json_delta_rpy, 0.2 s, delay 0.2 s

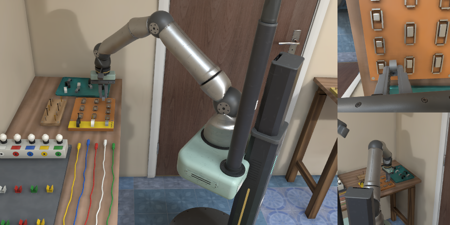R 651 -5 54, 1 0 -100, 77 64 0, 13. Base. Camera -283 1067 866, 40 -75 -53, -85 -52 8

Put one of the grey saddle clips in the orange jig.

{"arm": {"position": {"x": -33.4, "y": 29.7, "z": 2.6}, "rotation": {"roll": -0.1, "pitch": -0.3, "yaw": -1.0}, "grip": 0.06}}
